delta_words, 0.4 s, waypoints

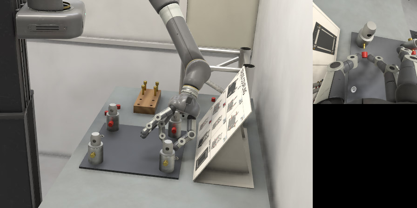R 80 709 1275, -32 73 -60, -95 -27 18, 14, tips 0 -20 176, 30 97 175, 0 17 177, -30 97 175. Base. Camera 775, 2 41 91, 100 -4 0

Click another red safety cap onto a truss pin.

R left 7 down 11 near 7 tipaway 0 close 14t500503499i500508496m500495498r500508496 B500500500
